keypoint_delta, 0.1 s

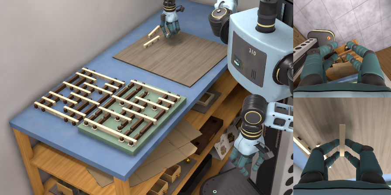R 61 1045 1926, -1 100 1, 60 1 -80, 6, tips 18 -11 131, 19 12 131, -19 11 131, -19 -12 131. L 252 966 915, -1 100 0, -88 -1 -47, 20, tips 19 18 131, 19 -18 131, -19 -18 131, -19 18 131. Base. Camera 1911, -3 60 80, 100 6 0

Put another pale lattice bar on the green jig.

R476489449501501492499501506t500512495i500480491m500481491r500518491 L500500500t500499500i500500500m500501500r500500500 B500500500
